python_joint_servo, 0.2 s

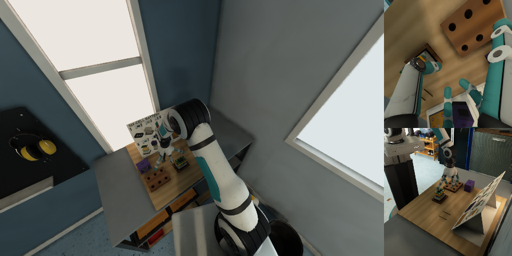R joints -23 43 100 1 36 -1, 565 215 932, 1 1 -100, 92 40 1, 51, tips 0 -34 146, 111 -36 131, 20 27 147, -20 27 147, -110 -36 131. Torso joints 790. Base. Camera 22 169 1739, 69 -17 -70, -23 -97 0
arm.servo_j([-0.396, 0.758, 1.745, 0.015, 0.624, -0.024])
arm.gripper.move(0.051)
arm.move_thumb(0.000, -0.034, 0.146)
arm.move_index(0.111, -0.036, 0.131)
arm.move_middle(0.020, 0.027, 0.147)
arm.move_ring(-0.020, 0.027, 0.147)
arm.move_little(-0.110, -0.036, 0.131)
torso.move(0.790)
base.move(0.000, 0.000, 0.000)

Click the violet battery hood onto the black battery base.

arm.servo_j([-0.475, 0.816, 1.633, 0.012, 0.679, 0.051])
arm.gripper.move(0.072)
arm.move_thumb(0.000, -0.046, 0.146)
arm.move_index(0.112, -0.036, 0.129)
arm.move_middle(0.027, 0.037, 0.147)
arm.move_ring(-0.027, 0.037, 0.147)
arm.move_little(-0.112, -0.037, 0.129)
